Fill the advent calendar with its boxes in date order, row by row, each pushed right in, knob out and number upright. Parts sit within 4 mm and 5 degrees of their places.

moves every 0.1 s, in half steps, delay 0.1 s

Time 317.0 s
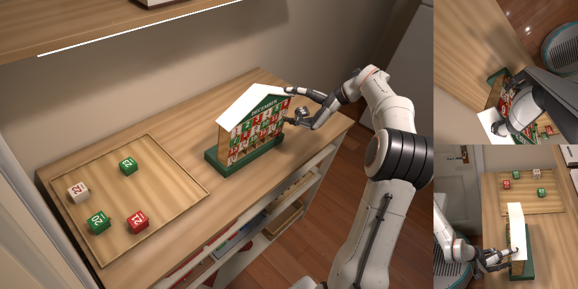C545 R579663464417526548518596479060t519511677i525624679m509562605r486557594l470555584e592596339

R506482495t500503500i498505499
Rt503488500i497507499
Rt504484500i498506499
Rt503487499i499503499
R502496494t501502499i499500499
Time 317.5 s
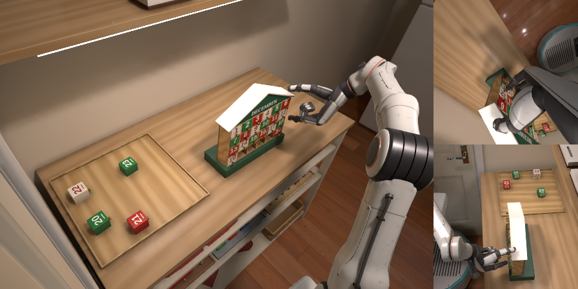C545 R581660464417527548519596478068t520506677i522630678m509562605r486557594l470555584e592596338

R512490487t501511500i500493500
R525484476501498498500t500513500i500488500
R525486466508492493500t500512500i500487500
R512494457516484485500t500510500i500488500
R477500438524470475500t500509500i500488500
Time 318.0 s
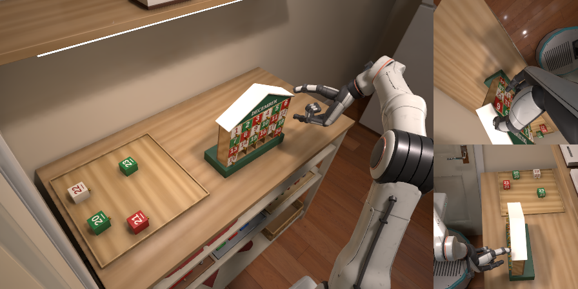C545 R585658458416528546523596483048t521520677i521617678m509562605r486557594l470555584e592593332

R443506420528460469500t500508500i500488500
R416512412528454469500t500504499i500494499m500500499r500500499l500500499
R404514411528454473500t500498500i500499500m500500501r500499500l500500501
R402516414524456478500t500502500i500498500m500500501
R402516414522456481500t500509499i501490499m500500499r500500498l500500499
